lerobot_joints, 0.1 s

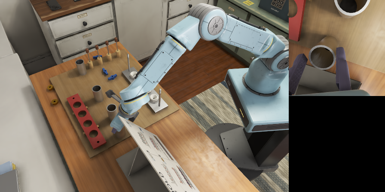R joints -9 55 20 77 -60 53 -112, 703 170 946, 30 -18 -94, -53 -85 0, 52. Torso joints 581. Camera 640 693 1703, -4 -64 -76, -100 7 -2
{"j1.pos": -8.5, "j2.pos": 54.6, "j3.pos": 19.5, "j4.pos": 76.9, "j5.pos": -60.2, "j6.pos": 53.5, "j7.pos": -112.0, "grip.pos": 73, "t1.pos": 580.8}

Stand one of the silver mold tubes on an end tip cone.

{"j1.pos": -8.5, "j2.pos": 55.6, "j3.pos": 19.6, "j4.pos": 76.8, "j5.pos": -61.0, "j6.pos": 52.7, "j7.pos": -110.8, "grip.pos": 73, "t1.pos": 581.0}
